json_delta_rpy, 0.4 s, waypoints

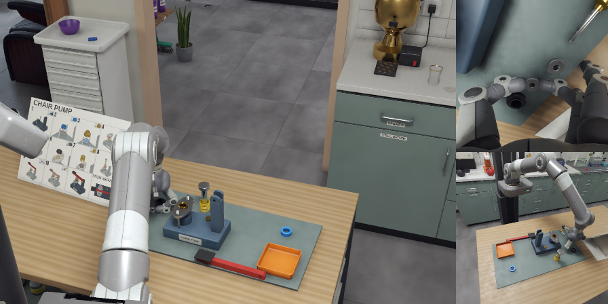R 749 124 13, -2 8 -100, -28 96 8, 19, tips 0 -22 156, 30 95 176, 0 20 159, -30 96 176. Camera -760 -340 1285, 83 11 -55, 13 -99 -1

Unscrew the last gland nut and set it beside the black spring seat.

{"arm": {"position": {"x": 0.0, "y": 0.7, "z": 2.6}, "grip": 0.16, "thumb": {"thumb_x": 0.0, "thumb_y": -3.5, "thumb_z": 0.1}, "index": {"index_x": 0.0, "index_y": -0.1, "index_z": 0.1}, "middle": {"middle_x": 0.0, "middle_y": 2.5, "middle_z": 0.0}, "ring": {"ring_x": 0.0, "ring_y": 0.3, "ring_z": 0.1}}}
